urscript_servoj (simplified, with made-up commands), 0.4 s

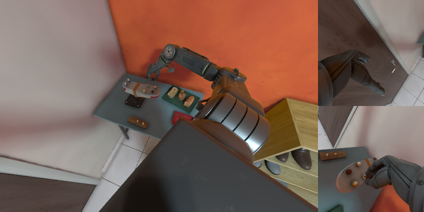R joints 10 66 -7 85 91 -62 -54, 489 -461 1022, 8 -7 -99, 72 69 1, 9, tips 12 28 104, 21 48 105, 5 50 105, -9 36 47, -18 35 43. L joints 16 147 -2 75 150 -81 -10, 366 434 1552, 0 0 -100, -100 0 0, 81, tips 13 10 103, 18 -89 104, 3 -89 105, -11 -90 102, -24 -88 86. Torso joints 862. Base. Head -50 54. Camera 100 -56 1522, 38 -44 -81, -76 -65 0
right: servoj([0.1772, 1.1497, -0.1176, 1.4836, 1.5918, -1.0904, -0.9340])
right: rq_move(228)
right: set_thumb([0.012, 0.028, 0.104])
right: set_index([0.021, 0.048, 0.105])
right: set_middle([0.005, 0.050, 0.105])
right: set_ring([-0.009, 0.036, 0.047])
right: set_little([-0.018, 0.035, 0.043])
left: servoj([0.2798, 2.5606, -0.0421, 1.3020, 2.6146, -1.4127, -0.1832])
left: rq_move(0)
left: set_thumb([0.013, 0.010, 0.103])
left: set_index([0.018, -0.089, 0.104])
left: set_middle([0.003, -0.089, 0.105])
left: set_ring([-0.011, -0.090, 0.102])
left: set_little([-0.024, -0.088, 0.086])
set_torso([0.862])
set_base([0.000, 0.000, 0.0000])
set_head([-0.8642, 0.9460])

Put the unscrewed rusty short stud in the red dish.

right: servoj([-0.5637, 1.0656, 0.4025, 1.7568, 1.5533, -0.8135, -1.1837])
right: rq_move(255)
right: set_thumb([0.014, 0.042, 0.100])
right: set_index([0.018, 0.040, 0.102])
right: set_middle([0.005, 0.043, 0.102])
left: servoj([0.2802, 2.5594, -0.0436, 1.3091, 2.6128, -1.4059, -0.1813])
set_torso([0.863])
set_base([0.000, 0.000, 0.0005])
